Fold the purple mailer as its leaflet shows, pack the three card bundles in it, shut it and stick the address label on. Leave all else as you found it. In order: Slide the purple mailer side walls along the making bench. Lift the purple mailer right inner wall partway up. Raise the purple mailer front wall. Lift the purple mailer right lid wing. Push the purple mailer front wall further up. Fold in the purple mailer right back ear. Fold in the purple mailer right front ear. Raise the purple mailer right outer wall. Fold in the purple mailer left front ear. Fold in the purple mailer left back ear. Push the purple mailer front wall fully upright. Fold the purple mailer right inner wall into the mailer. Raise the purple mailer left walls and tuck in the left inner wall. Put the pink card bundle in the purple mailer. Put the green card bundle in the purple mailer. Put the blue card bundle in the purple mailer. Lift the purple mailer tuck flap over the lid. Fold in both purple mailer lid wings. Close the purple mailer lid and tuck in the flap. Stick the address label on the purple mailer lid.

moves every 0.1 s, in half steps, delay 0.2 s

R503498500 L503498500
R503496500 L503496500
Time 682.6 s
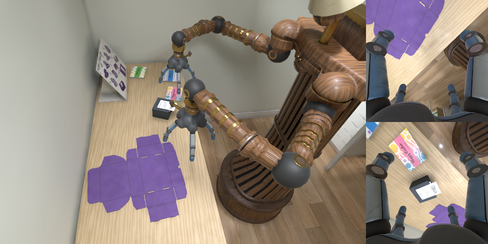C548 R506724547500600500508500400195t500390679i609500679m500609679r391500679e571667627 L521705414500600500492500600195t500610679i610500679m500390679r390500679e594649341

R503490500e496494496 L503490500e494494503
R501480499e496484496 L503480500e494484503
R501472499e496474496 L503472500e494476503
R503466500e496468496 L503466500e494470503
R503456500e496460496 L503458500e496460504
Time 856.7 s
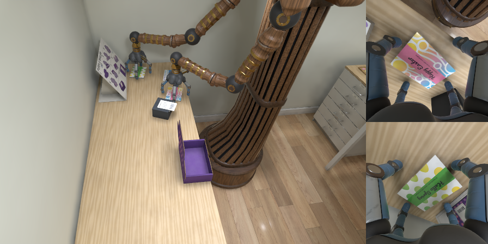C548 R429772637500600500400500505157t500411679i588500679m500588679r412500679e530684616 L503772574500600500600500490164t500592679i591500679m500409679r408500679e591706518

hold
Rt500504499i498500499m500497500r503500500 Lt500496500i498500499m500504500r504500500
Rt500506499i492500499m500491500r509500500 Lt500490500i493500499m500509500r509500500
Rt500509500i489500500m500494500r506500500 Lt500488500i488500500m500513500r513500500
Rt500503500i494500500m500494500r506500500 Lt500491500i489500500m500506500r506500500
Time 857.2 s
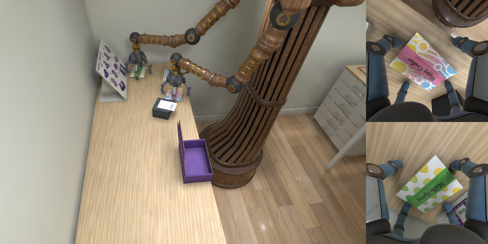C548 R428773637500600500400500505153t500414679i587500679m500587679r413500679e530684616 L503773574500600500600500490160t500589679i590500679m500410678r410500679e591706518

Ri495500500m500495500r499500500 Lt500495500i494500500m500506500r506500500
Rt500499500i499500500 Lt500507500i497500500
Rt500502500 Lt500501501i487500500m500514500r515500500
Rt500504500 Lt500491501i475500499m500525499r526500499
Rt500502500i494500500m500495500r506500500 Lt500481500i466500497m500531497r534500497
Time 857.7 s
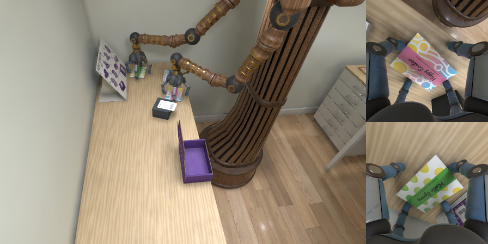C548 R428773637500600500400500505140t500418679i581500678m500578679r417500679e530684616 L503773574500600500600500490141t500580679i581500678m500420678r419500678e591706518

Rt500508500i484500500m500485499r516500500 Lt500485499
Rt500515500i472500499m500474498r527500499 Lt500506499i496497500m500490500r502497500
Rt500519498i465500496m500471496r534500497 Lm500486500
Rt500494500i498501500m500509500r504501500 Lt500510500i495494500m500484500r503494500
Ri498504500m501514500r505504500 Li494496500m500488500
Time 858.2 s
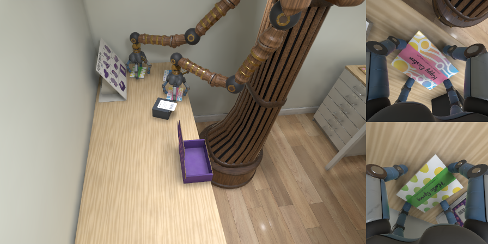C548 R428773637500600500400500505121t500429679i579499678m500569678r419499679e530684616 L503773574500600500600500490115t500568679i581504678m500433679r421504679e591706518

Rm501516500r506505500 Li493498500r506498500
Ri496503500m500512500r507503500
Ri495502501m500507500r508502501 Li492499501m500499500r507499501
Ri494501501m500498500 Li491500501m500501500r508500500
Ri493501501m500495500r509500500 Lm500503500r509500500
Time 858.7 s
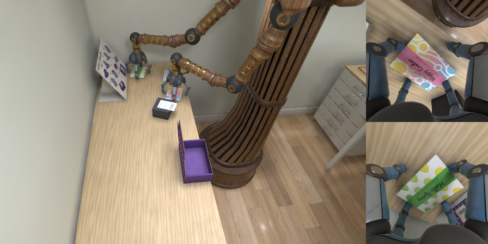C548 R428773637500600500400500505138t500423679i581500678m500581679r419501678e530684616 L503773574500600500600500490141t500578679i581499678m500417679r419499679e591706518

Rr509500500 Li490500500m500505500
Ri491500500m500497500r510499500 Li489500500m500505500r510500500
Lr510501500
R504496499i490500500r510499500 L503498500i488500500r511501500
R504488499i489499500r511499500 L503488500i487500500m500502500
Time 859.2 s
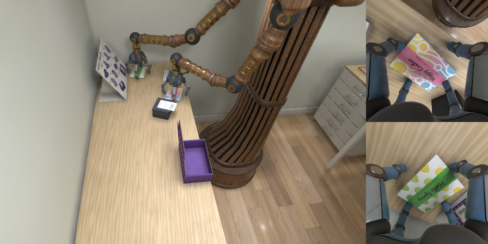C548 R428773637500600500400500505136t500423679i581501679m500578679r420501679e529684616 L503773574500600500600500490137t500578679i581499679m500421679r420499679e591706518

R503474497 L503476497i487501500r512501500
R504458496i488499500r512499500 L504460496i486501500r513501500
R511450494i487500500 L506448491500502503500
R532454481499500504500i486500500r513500499 L518446473500502506500i485500500r514500500
R555462467499500510500e567546473 L532448450497502509500r515500500
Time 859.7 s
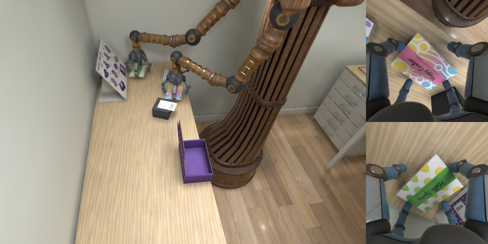C548 R429767637500600500400500505136t500423679i581500679m500578679r420500679e532686615 L503767574500600500600500490135t500578679i580500679m500423679r420500679e592706517

R571468455499500513500i485500500r514500499 L540454433496502510500i484500499
R580470449497500511500r514500500 L540458424495502511500r516500500
R583476449497500511500i484500500r515500500 L538464420496502513500i483500499
R578476451496500513500i483500500 L535470417496502513500r517499500
R578476451496500513500r516500500 L534478413496502513500i483500499r518499500
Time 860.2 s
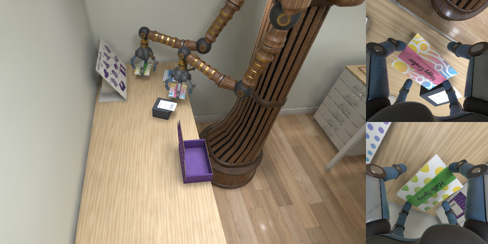C548 R443758628491600499401491505136t500423679i581500679m500578679r420500678e552698610 L510755560491600499599509488135t500578679i580500679m500423679r419500679e605709511

R580476449496500513500i482500499 L535484412496500513500i482500499
R581476448496500513500r517500499 L538490412497496514500r519500499
R580476449497498511500i482500499r518500499 L542490413497496514500r520500499
R580476449497498511500i481500499 L544488414497496514500i481500499
R574478452495500511500r519501499 L541486423497496514500r521500499e582486470
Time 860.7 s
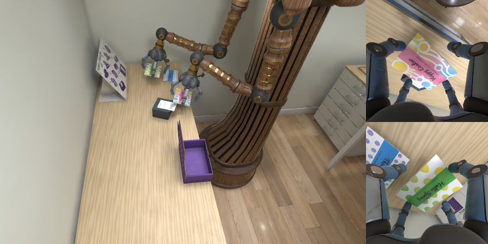C548 R464751614477597498403477506136t500423679i580500679m500578679r420500679e581708616 L519749537478598497597521487135t500578679i580500679m500423679r419500679e628710502

R546486470496500507500i480500499r520501499 L526490453i480500499r522500499
hold
Rr521500499 Li479500499r523500499
R499502501i479500498
Ri478500498r522500499 Lr524500498
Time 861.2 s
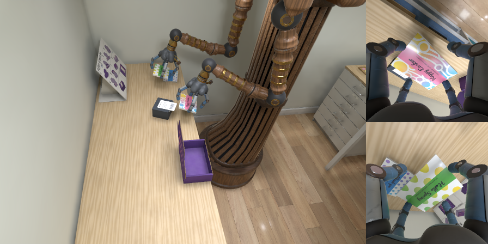C548 R478746605469595496405469506136t500423679i580500679m500578679r420500679e598710625 L527746521469595496595530489135t500578679i580500679m500423679r420500679e644708496

Li478500498
R508496500r523500499 L508498500r525499498
Ri477500498r524500499 L507498501i477500498
R503498500 L504498501r525500498
Rr525500499 Li476499498r526500498
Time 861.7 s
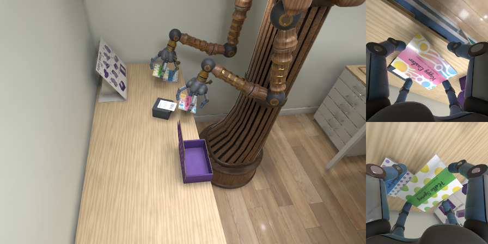C548 R478747605469595496405470506136t500423679i579500679m500578679r420500679e598710625 L527747521470595495595530489135t500578679i580500679m500423679r420500679e644708496

Ri476500498
Rr526500498 Li475499498r527500498
hold
Ri475501498r527501498 Li474500498
Lr528500497 B500501500
Ri474501498r528501498 Li473500498 B499503500
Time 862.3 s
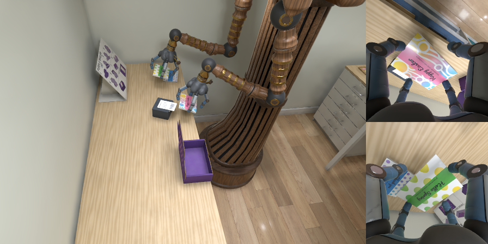C548 R478747605469595495405470506136t500423679i579500679m500578679r420500679e598710625 L527747521470595495595529489135t500578679i580500679m500423679r420500679e645708496

Rr528500498 Lr529500497 B499504500
Ri473500498r529500498 Li472500497 B499506500
Lr530500497 B498507500
Rr530500497 Li471500497 B498508500
Ri472500497 B498509500
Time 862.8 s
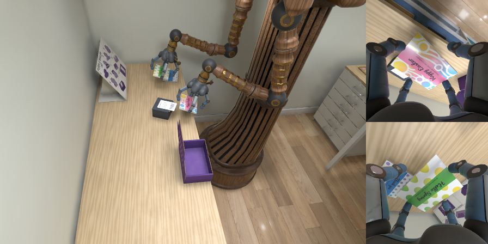C548 R479747603469595495405470506136t500423679i579500679m500578679r420500679e599710623 L528747519470595495595529489135t500578679i580500679m500423679r420500679e645708495

Rr531500497 Li470500497r531500497 B497509500
Ri471500497 B497509500
Li469500497 B498510500
Rr532500496 Lr532499497 B498510500
Ri470500497 Lr532499496 B498509500
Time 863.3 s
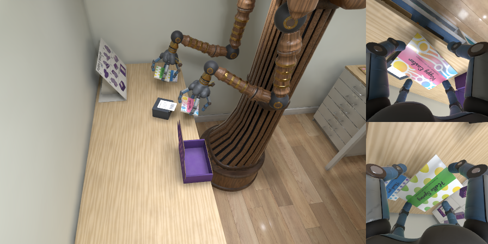C548 R481747598469595495405470506136t500423679i579500679m500578679r420500679e601710619 L530747515470595495595530489135t500578679i580500679m500423679r421500679e647708490

Rr533499496 Li468500496r533499496 B498508500
Ri469500497 B498507500
Rr533500496 Li467500496 B498506500
Rr534500496 Lr534500496 B499505500
Ri468501497 Li466499496 B499503500
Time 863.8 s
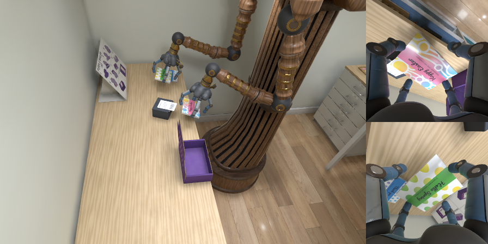C548 R483747594469595496405470506136t500423679i580500679m500578679r420499679e603710614 L532747510470595495595530489135t500578679i580500679m500423679r421499679e649708485

Rr535501496 B499502500
Ri467501496 Lr535501496
Ri467500496 Li465500496 B500501500
Ri466500496r536501495 Lr536500495 B500503500
R503498500 Li464500495 B499505500
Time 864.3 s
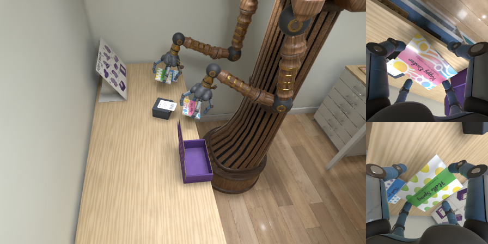C548 R484747592469595496405470506136t500423679i580501679m500578679r420500679e603710612 L532747509470595495595530489135t500578679i580500679m500423679r421500679e650708484

Rr537500495 B498506500
Ri465500496r537500495 Li463500495r537500495 B498507500
B498508500
Rr538500495 B498509500
Ri464499495 Li462500495r538499495 B498509500
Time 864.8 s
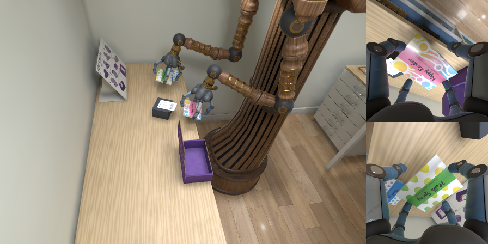C548 R485747589469595495405470506136t500423679i580500679m500578679r421500679e605710610 L534747506470595495595529489135t500578679i580500679m500423679r421500679e651708481

B498510500
Ri463500495r539500494 Lr539499495 B497510500
Li461500494 B497509500
Lr539500494 B498509500
Ri462500495r540500494 Li460500494 B498508500
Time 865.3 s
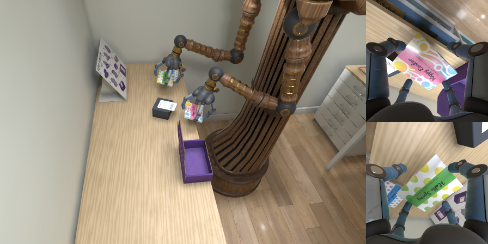C548 R487747584469595496405470506136t500423679i580499679m500578679r421500679e607710605 L536747501470595495595529489135t500578679i580500679m500423679r421500679e653708476

Lr540500494 B498507500
Ri461500495 Li459500494 B499506500
Rr541500493 B499505500
Ri461501494 Lr541500494
Ri460501494 Li458500493 B499501500
